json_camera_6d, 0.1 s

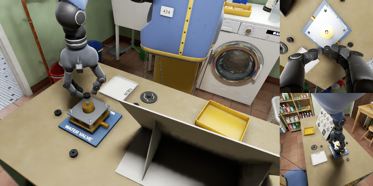R -191 -10 677, -3 75 66, -98 9 -15, 26, tips 0 -25 176, 15 23 179, -15 23 178. Camera 552, 3 -75 -66
{"arm": {"position": [-0.191, -0.010, 0.677], "rotation": [0.174, 0.655, -0.735, -0.984, 0.095, -0.149], "gripper": 0.026, "thumb": [0.000, -0.025, 0.176], "index": [0.015, 0.023, 0.179], "middle": [-0.015, 0.023, 0.178]}}

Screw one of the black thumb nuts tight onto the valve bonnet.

{"arm": {"position": [-0.192, -0.008, 0.681], "rotation": [0.497, 0.584, -0.642, -0.867, 0.311, -0.388], "gripper": 0.026, "thumb": [0.000, -0.024, 0.176], "index": [0.015, 0.023, 0.179], "middle": [-0.015, 0.023, 0.178]}}
